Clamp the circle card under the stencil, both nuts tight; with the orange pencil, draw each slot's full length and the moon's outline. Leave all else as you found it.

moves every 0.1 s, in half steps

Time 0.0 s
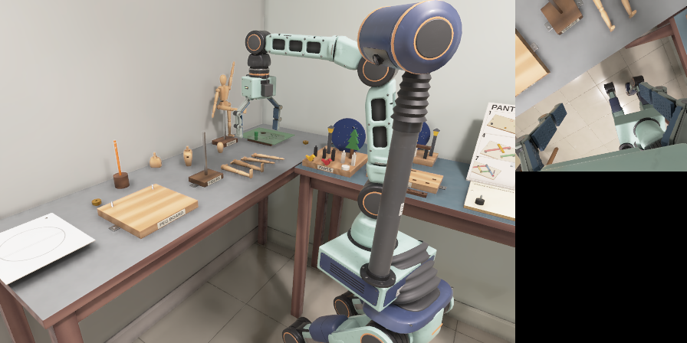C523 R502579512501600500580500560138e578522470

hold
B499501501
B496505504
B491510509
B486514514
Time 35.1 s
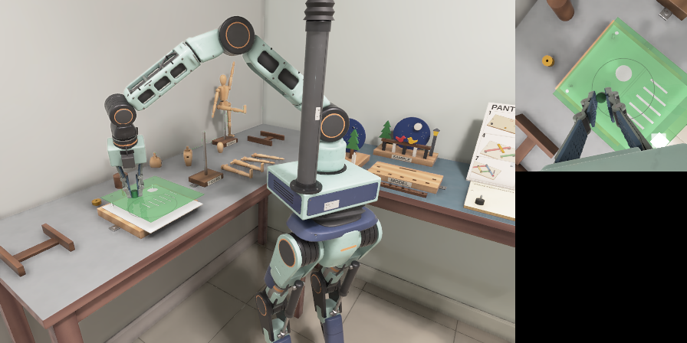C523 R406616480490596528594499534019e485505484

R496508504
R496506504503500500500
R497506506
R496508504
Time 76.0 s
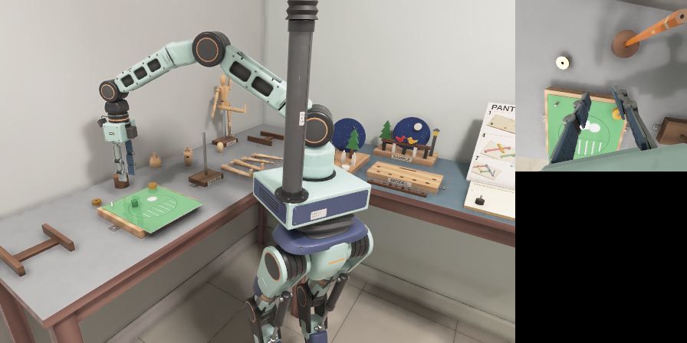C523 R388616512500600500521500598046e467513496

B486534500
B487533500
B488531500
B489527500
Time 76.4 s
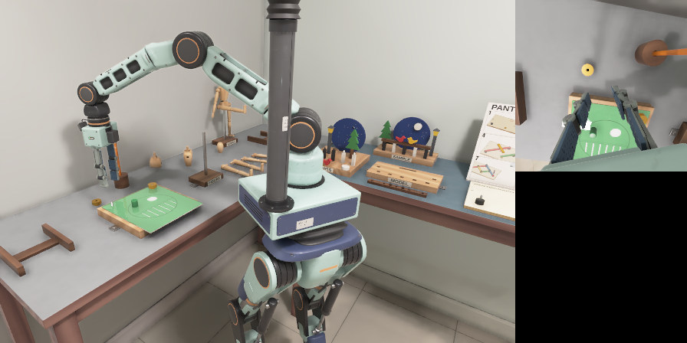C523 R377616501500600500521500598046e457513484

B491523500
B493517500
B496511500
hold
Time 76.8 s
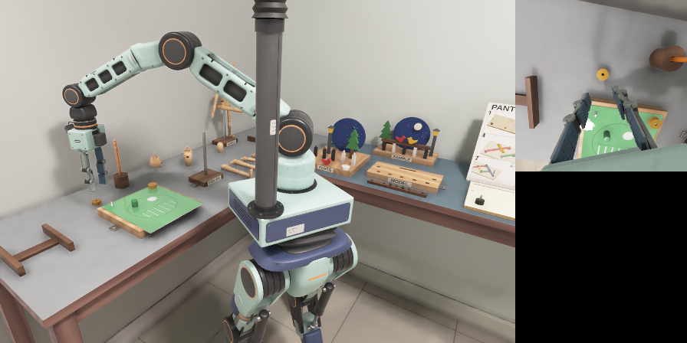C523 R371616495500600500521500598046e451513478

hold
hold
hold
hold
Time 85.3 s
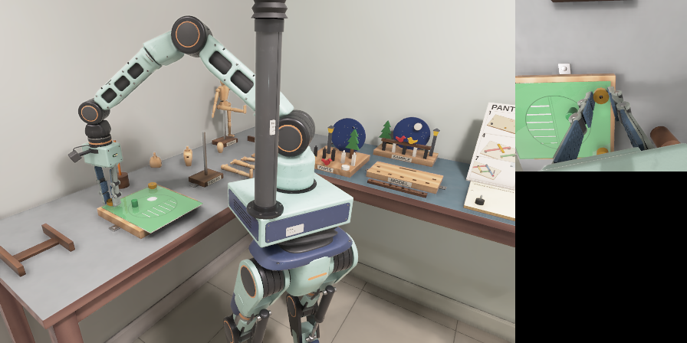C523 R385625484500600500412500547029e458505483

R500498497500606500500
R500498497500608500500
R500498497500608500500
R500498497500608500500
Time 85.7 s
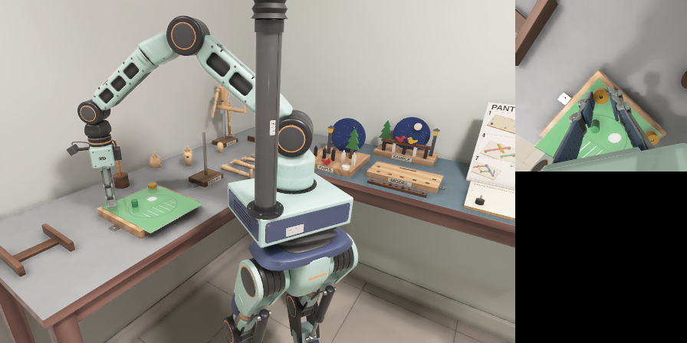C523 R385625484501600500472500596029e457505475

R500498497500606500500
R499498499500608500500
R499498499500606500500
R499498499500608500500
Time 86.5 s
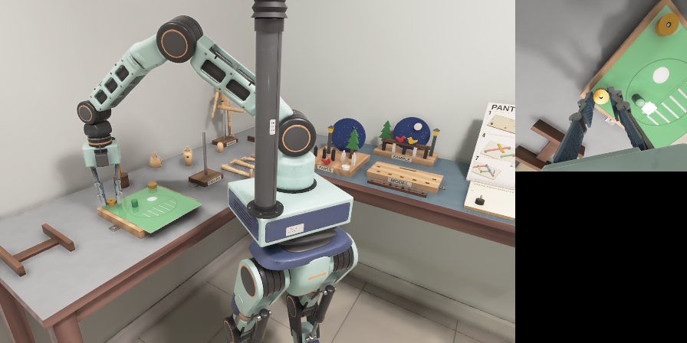C523 R385625484501600500597499524029e454506461

R500498497500606500500
R500498497500606500500
R500498497500608500500
R500498497500606500500
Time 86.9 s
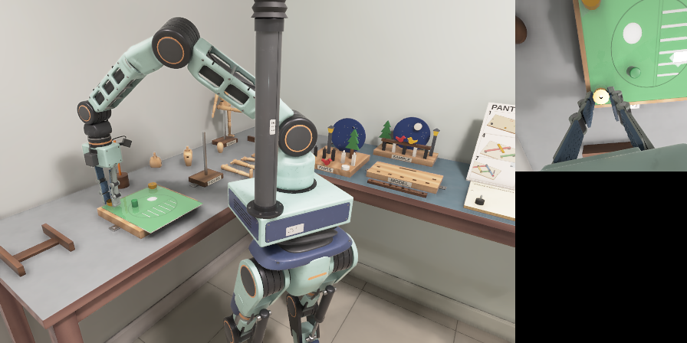C523 R385625484500600500585499447029e453508454

R500498497500606500500
R500498497500608500500e494518462
R500498497500606500500
R500498497500608500500
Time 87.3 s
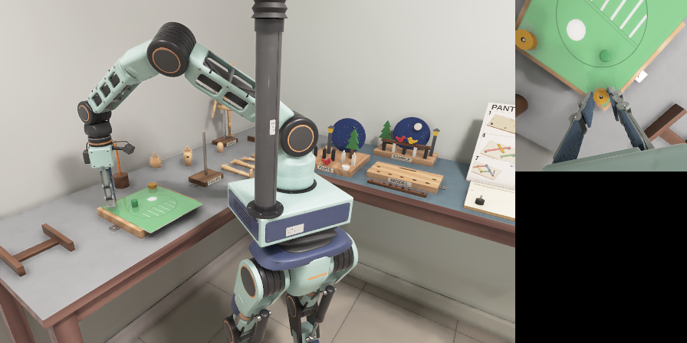C523 R385625484500600500520500402029e452512447

R500498497500604500500
R500498497500598500500
R500498497500562500500
R500498497500524500500
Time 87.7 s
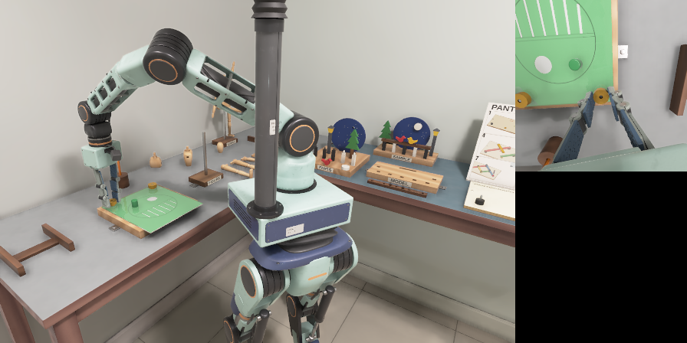C523 R385625484500600500456500410029e451515442

hold
hold
R500500500500500500500
hold
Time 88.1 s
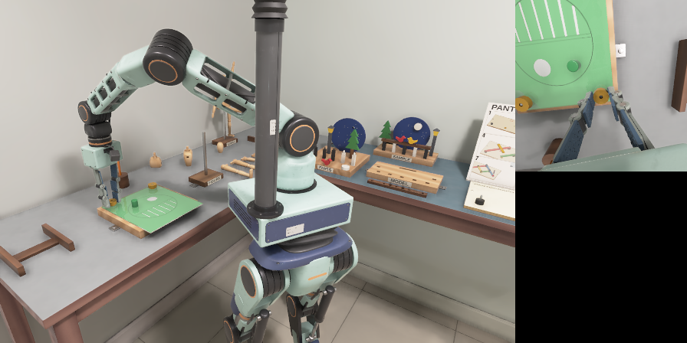C523 R385625484500600500454500411029e451515442

hold
hold
R500500500500500500500
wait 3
R500500500500498500510
R499500499500486500500
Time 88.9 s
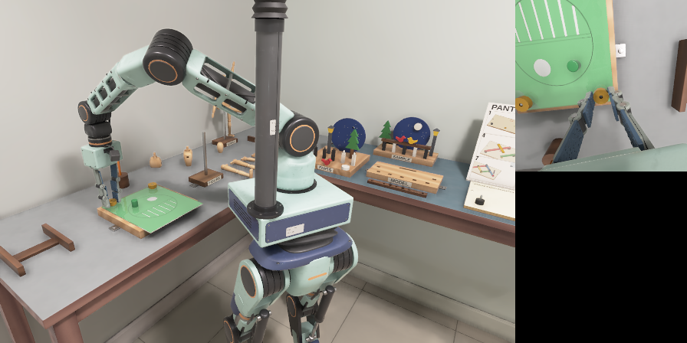C523 R385625484500600500454500411032e451515442

R500498497500470500500
R501498499500440500500
R501500501500412500500
R501500501500398500500
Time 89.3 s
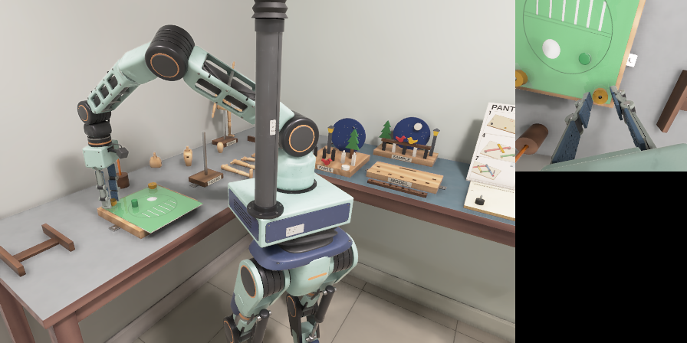C523 R385625484500600500495500400040e452512446

R500500500500396500500
R500500500500396500500
R500500500500394500500
R499500501500396500500
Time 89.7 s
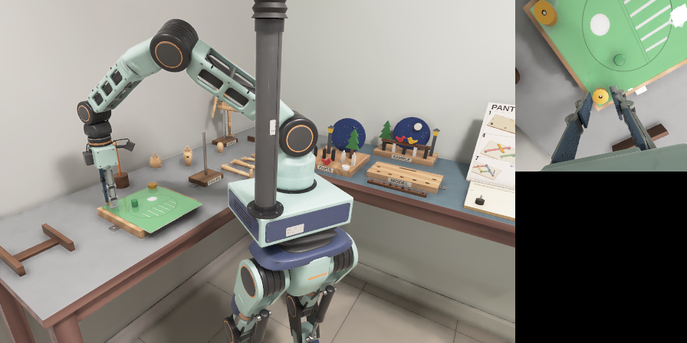C523 R385625484500600500568500427040e453509453

R500498500500396500500e504490525
R501500501500396500500
R500500500500394500500
R500500500500394500500
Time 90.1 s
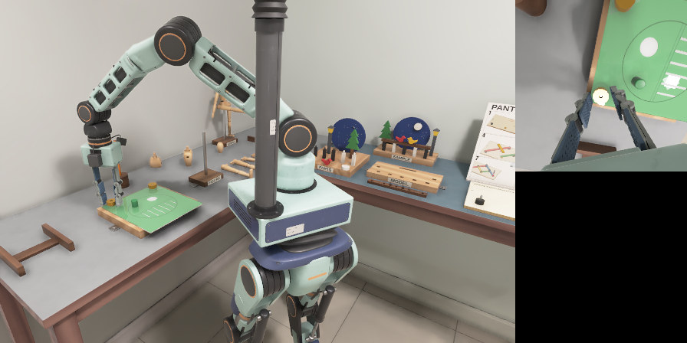C523 R385625484501600500600500496040e454507459

R500500500500394500500
R501500501500394500500
R501500501500396500500
R500500500500394500500
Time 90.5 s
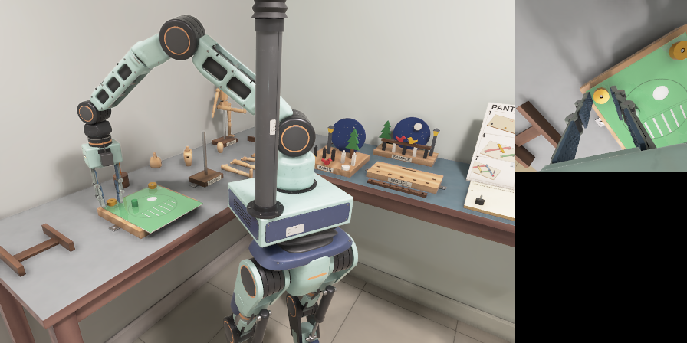C523 R385625484500600500573500569040e455505466

R500500500500394500500
R500500500500396500500
R500500500500396500500
R500500500500394500500e502502527
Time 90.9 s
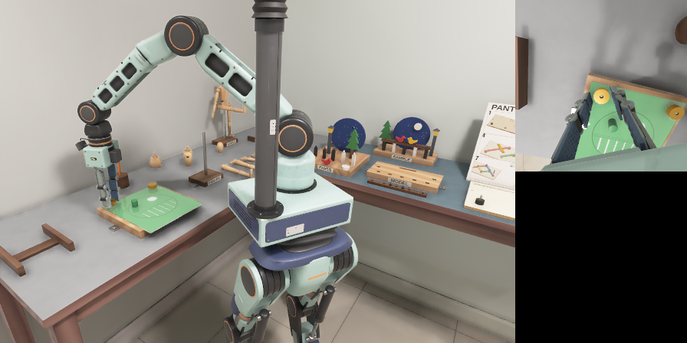C523 R385625484500600500502500600040e457504474

R500500500500394500500
R500500500500396500500
R501500501501396499500
R501500501501394499500
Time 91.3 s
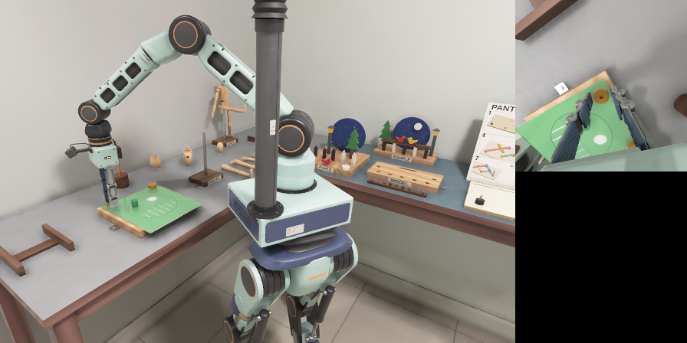C523 R385625484500600500430500571040e458505480

R500502500500396500500
R500502500499396499500
R500500500499394499500
R500500500500394500500
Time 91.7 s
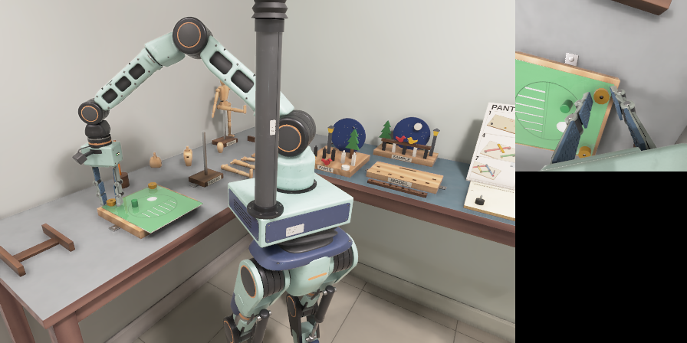C523 R385625484501600500400501501040e458507487

R500500500500394500500
R500500500500396500500
R499500501500396500500e505508527
R501500501500396500500
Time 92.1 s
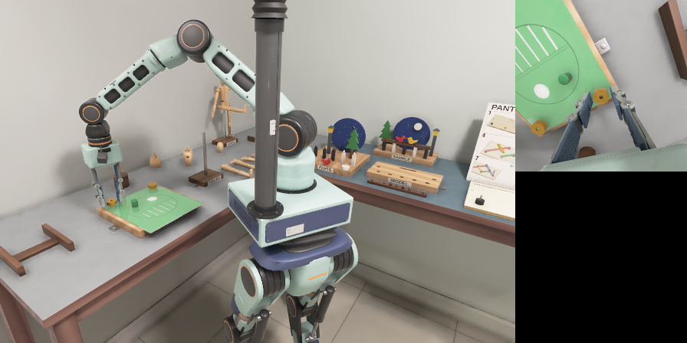C523 R385625484500600500430501429040e459509494

R500500500500396500500
R500502500500394500500
R500502500499402499500
R500500500499440499500
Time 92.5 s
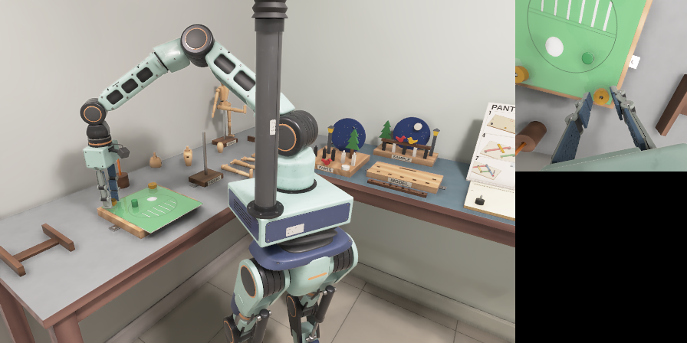C523 R385625484501600500500500400040e460512501

hold
R501500499
R501500499500500500500
R500500500
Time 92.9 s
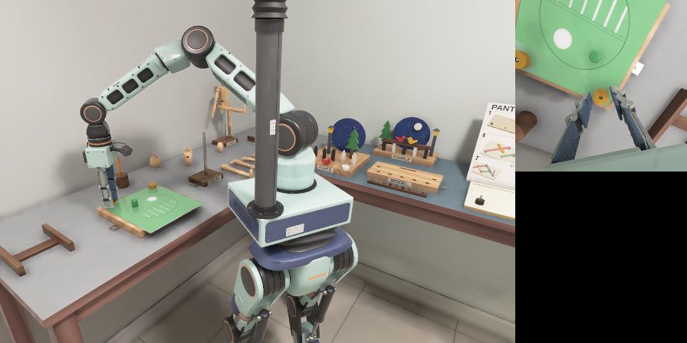C523 R385625484501600500509500400040e460513502

hold
R500500500500502500460
R500500500500504500500
R500500500500512500500
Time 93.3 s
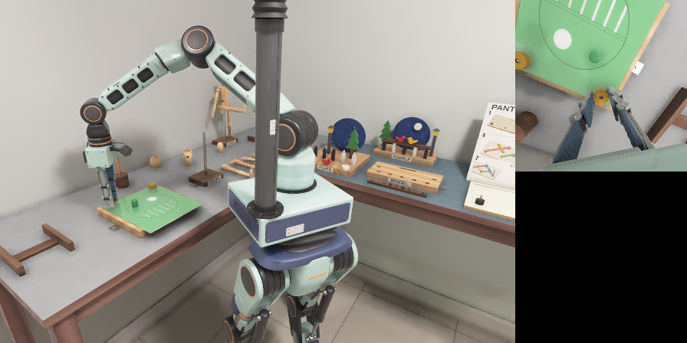C523 R385625484501600500506500400029e460513501

R500500500500548500500
R500500500500586500500
R500500500500604500500
R500500500501606501500
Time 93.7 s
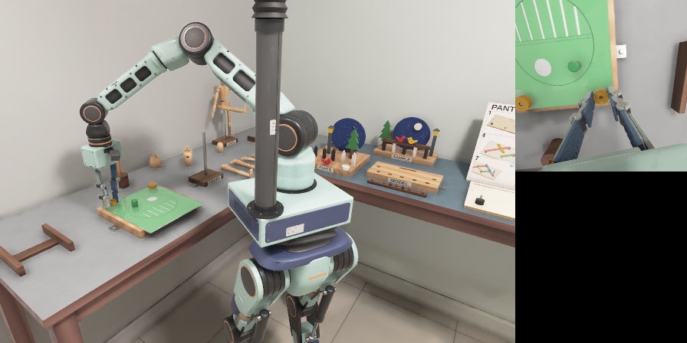C523 R385625484501600500447500415028e460510497

R500500500501608501500
R500500500500608500500
R500500500500608500500
R500500500500606500500e494488459
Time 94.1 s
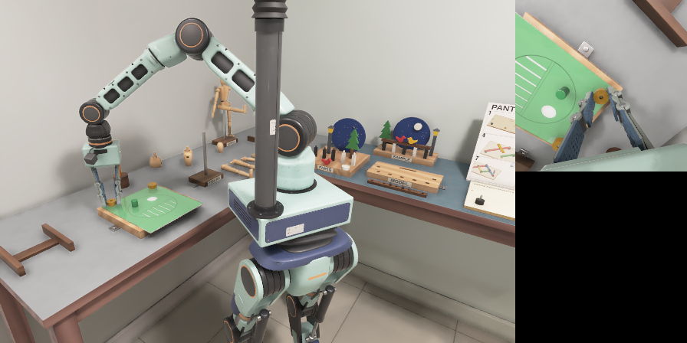C523 R385625484500600500402500480028e459507490

R500500500500606500500
R500500500500604500500
R500500500500608500500
R500500500501608499500
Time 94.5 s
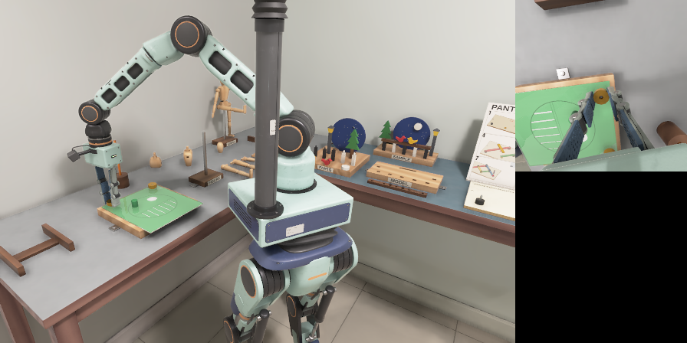C523 R385625484500600500418500557028e458505483

R500500500501606499500
R500500500500604500500
R501500499500606500500
R501500499500608500500
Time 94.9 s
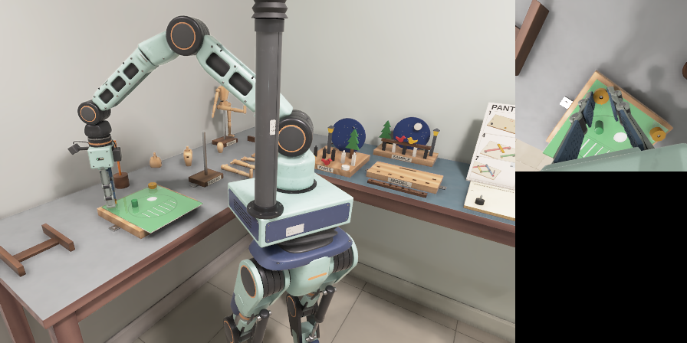C523 R385625484500600500482500598028e457505476

R501500499500606500500
R501498499500608500500
R501498499500606500500
R501498499500606500500e494504462
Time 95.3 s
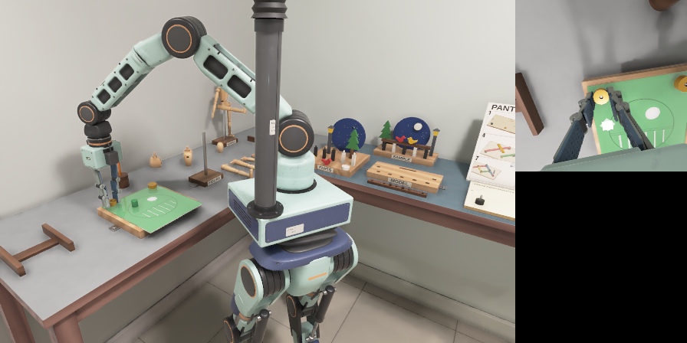C523 R385625484500600500558500581028e456505469

R501498499500606500500
R500498497500608500500
R500498497500606500500
R500498497500606500500
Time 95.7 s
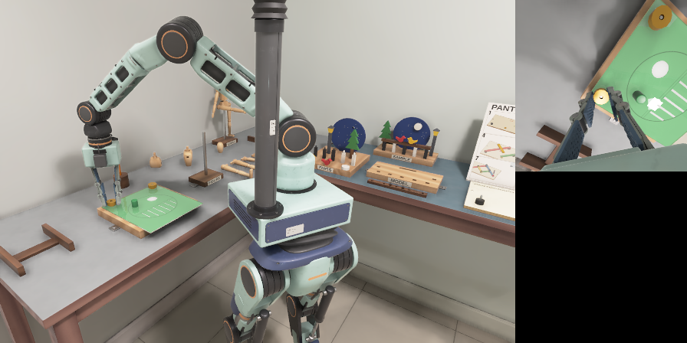C523 R385625484501600500599499515028e455506461

R500498497500606500500
R500498497500608500500
R500498497500606500500
R500498497500608500500e494512462
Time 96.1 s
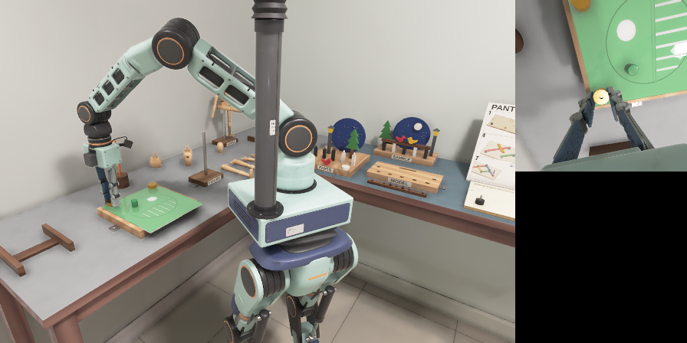C523 R385626484501600500579499439028e453508455

R500498497500606500500
R500498497500606500500
R500498497500606500500
R500498497500606500500
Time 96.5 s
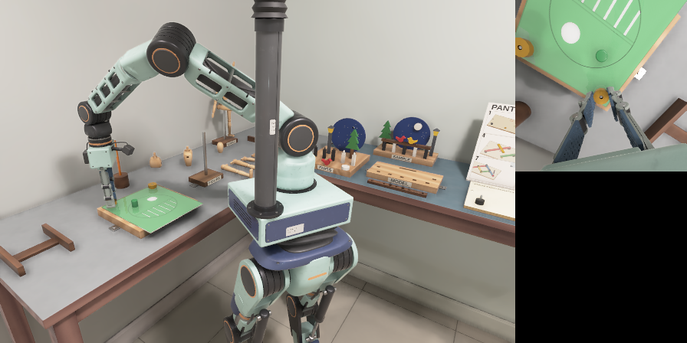C523 R385626484501600500512500401028e452511448

R500498497500606500500
R500498497500598500500
R500498497500562500500
R500498497500522500500
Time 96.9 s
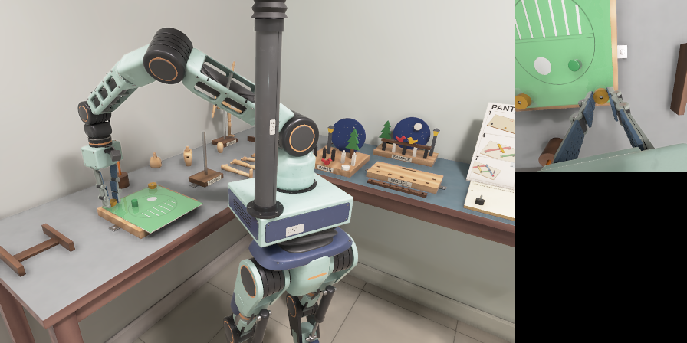C523 R385626484501600500456500410028e451514443

hold
hold
R500500500500500500500
hold
hold
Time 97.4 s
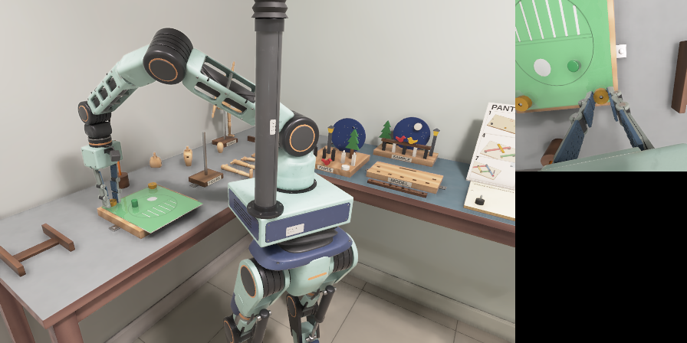C523 R385626484501600500455500411028e451515443

hold
R500500500500500500500
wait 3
R500500500500498500512
R499500499500488500500
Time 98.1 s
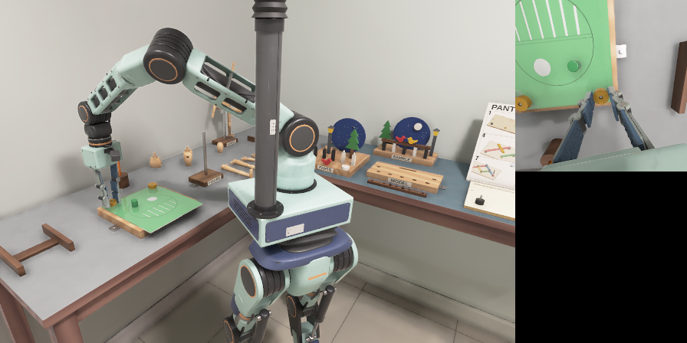C523 R385626484501600500456500410034e451514443

R499498499500472500500
R500498500500440500500
R500500500500412500500
R500500500500396500500
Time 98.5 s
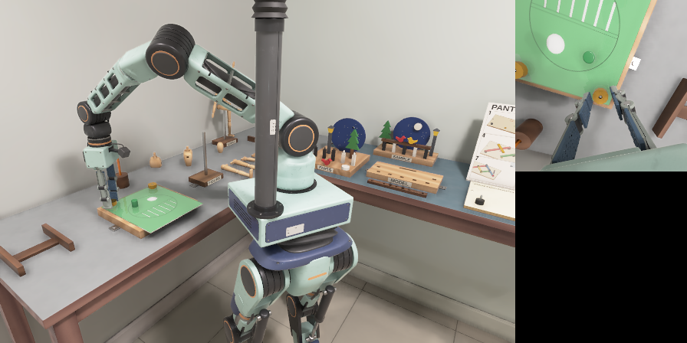C523 R385625484501600500505500400040e452512446

R500500500500394500500
R500500500500394500500
R500500500500396500500
R500500500500394500500
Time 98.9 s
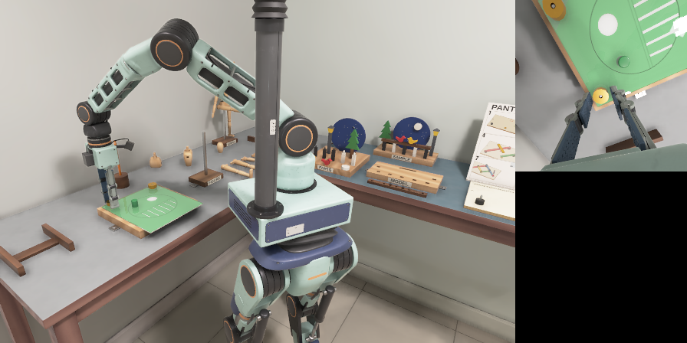C523 R385626484501600500576500434040e453509453

R500498500500396500500
R500500500500396500500e505490527
R501500501500394500500
R501500501500394500500
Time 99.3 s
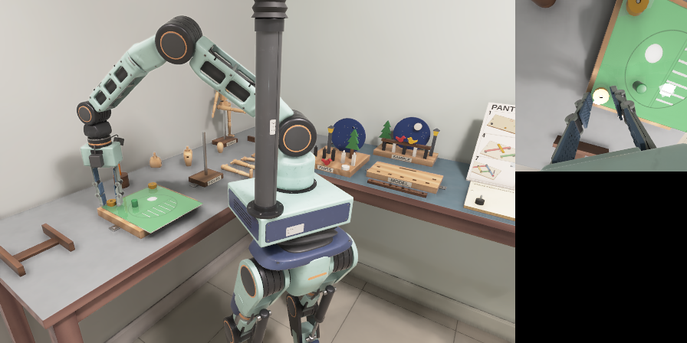C523 R385625484500600501600500508040e454506460

R500500500500396500500
R500500500499394499500
R500500500499394499500
R500500500500396500500
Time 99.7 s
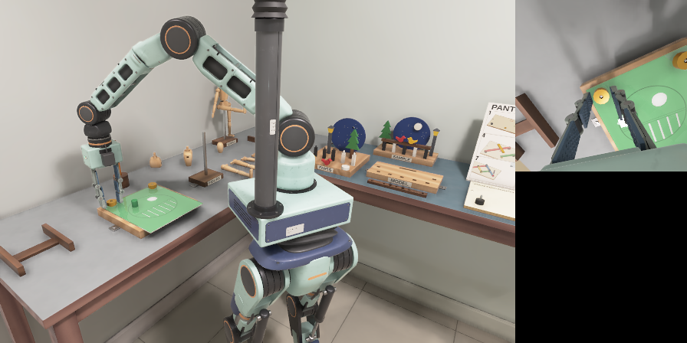C523 R385625484500600500564500577040e455505467

R500500500500396500500
R500500500500396500500e504498525
R500500500500396500500
R501500499500394500500
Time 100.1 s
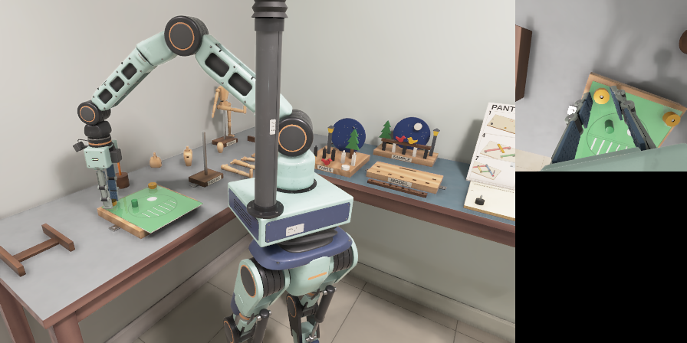C523 R385625484500600500491500600040e456505473

R501500501500394500500
R501500501500396500500
R500502500500396500500
R500502500500394500500
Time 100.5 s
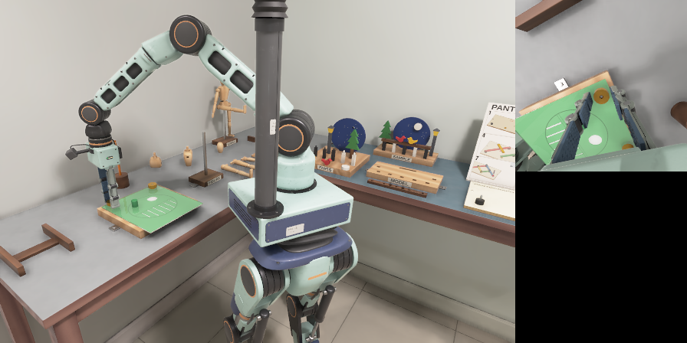C523 R385625484500600500423500564040e458505481

R500500500501394499500
R500500500501396499500
R500500500500396500500
R500500500499394499500
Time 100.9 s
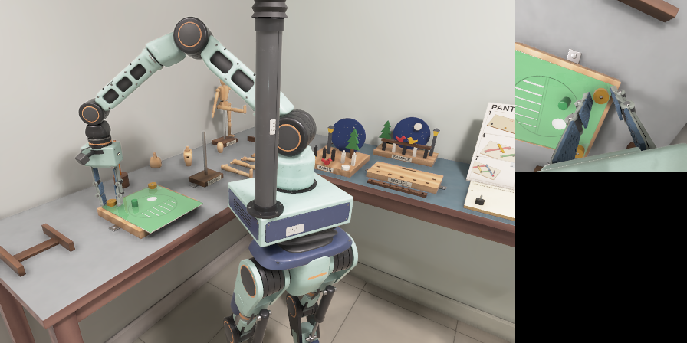C523 R385625484500600500401500489040e458507488

R500500500499394499500
R500500500500396500500
R500500500500394500500e505510527
R501502499500394500500
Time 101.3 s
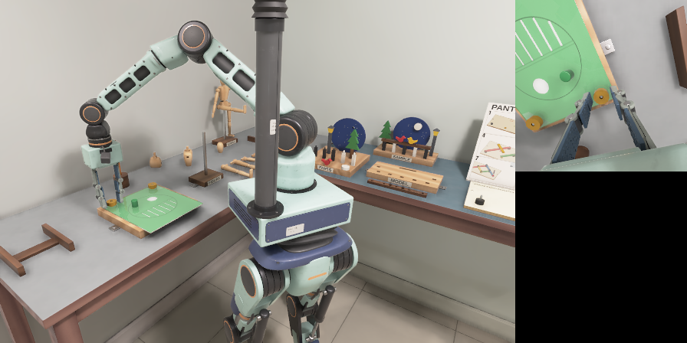C523 R385625484500600500437501422040e459509495

R500500500500394500500
R501500501500394500500
R500500500499400499500
R500500500499438499500
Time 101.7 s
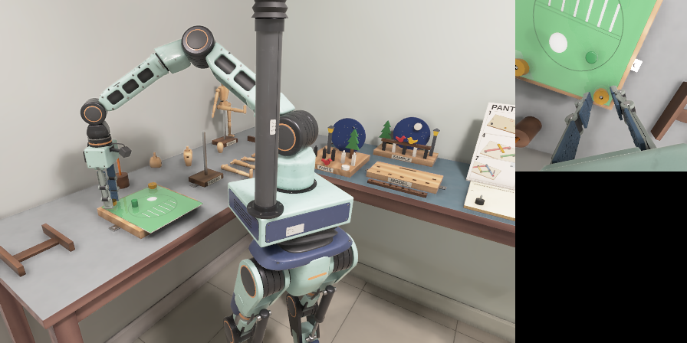C523 R385625484501600500506500400040e460513502

R500502500500478500500
R500500500
hold
hold
hold
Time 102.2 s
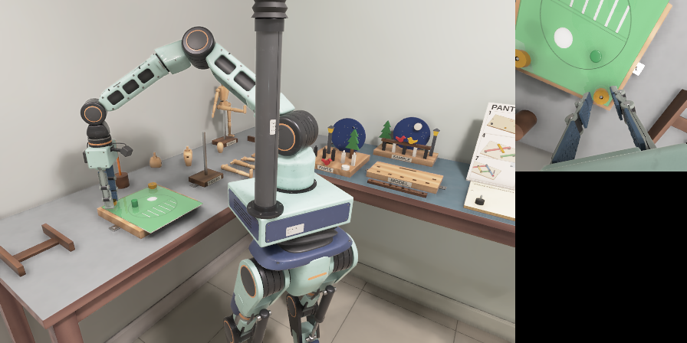C523 R385625484500600500510500400040e460513502

R500500500500504500460
R500500500500514500500
R500500500500550500500
R500500500500586500500
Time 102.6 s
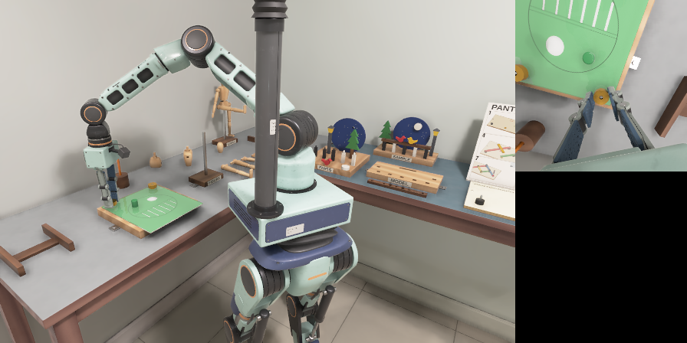C523 R385625484501600500484500401030e460512501

R500500500500604500500
R500500500500606500500
R500500500500604500500
R500500500501606501500
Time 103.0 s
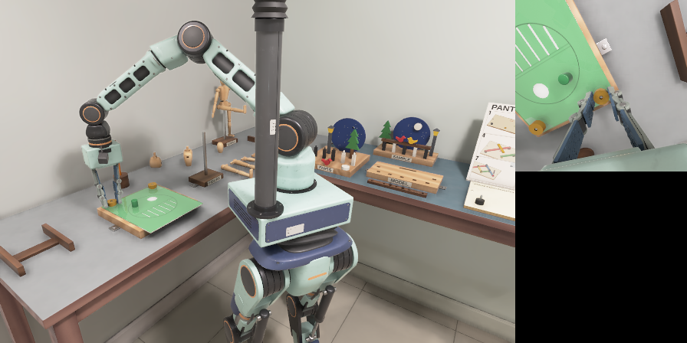C523 R385626484501600500418500442029e459509495

R500500500501606501500
R500500500500606500500
R500500500500608500500e496488461
R500500500500606500500
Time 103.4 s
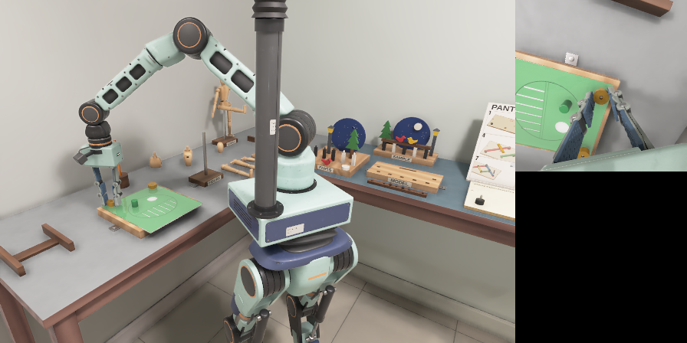C523 R385626484500600499402500518029e458507487

R500500500500606500500
R501500501500606500500
R501498501501606499500
R501498501501606499500
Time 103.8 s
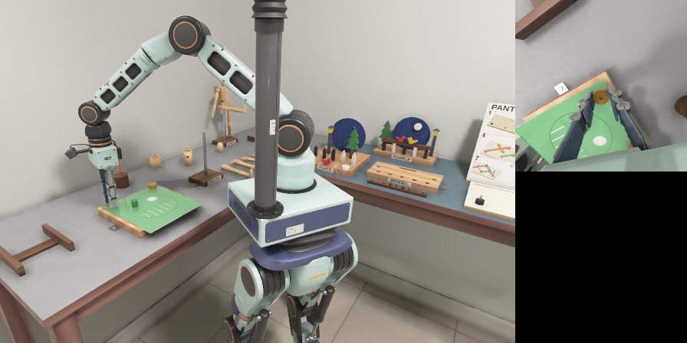C523 R385626484500600500444500583029e457505480

R501498499500606500500
R501498499500606500500
R501498499500606500500
R501498499500606500500
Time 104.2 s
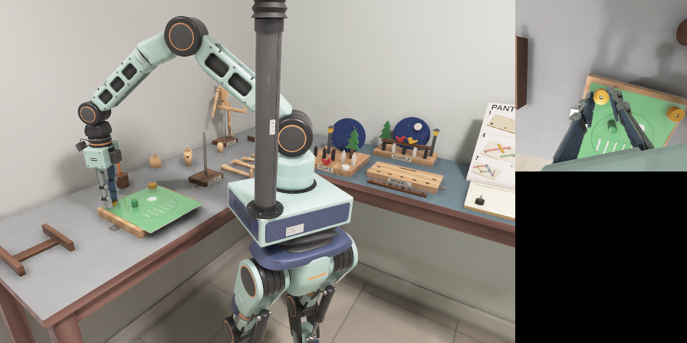C523 R385626484500600500520500598029e456505474

R501498499500604500500
R501498499500608500500e493504461
R501498499500606500500
R501498499500606500500
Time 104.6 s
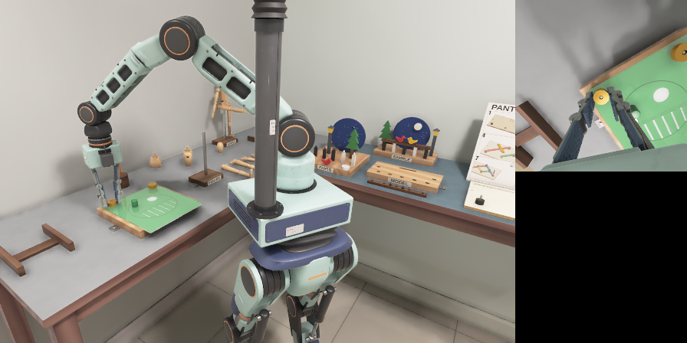C523 R385626484500600500584500554029e455505466

R500498497500606500500
R500498497500606500500
R500498497500606500500
R500498497500608500500
